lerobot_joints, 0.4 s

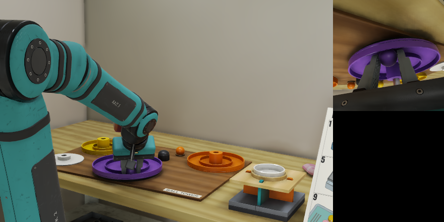R joints -33 -18 134 31 36 -52, 434 321 42, 26 53 -81, -90 44 0, 30. Camera -343 -861 507, 59 78 -21, 80 -61 1
{"j1.pos": -32.8, "j2.pos": -17.9, "j3.pos": 133.6, "j4.pos": 30.9, "j5.pos": 36.4, "j6.pos": -51.7, "grip.pos": 28}

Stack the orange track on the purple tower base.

{"j1.pos": -32.4, "j2.pos": -18.2, "j3.pos": 132.9, "j4.pos": 30.4, "j5.pos": 37.4, "j6.pos": -51.3, "grip.pos": 36}
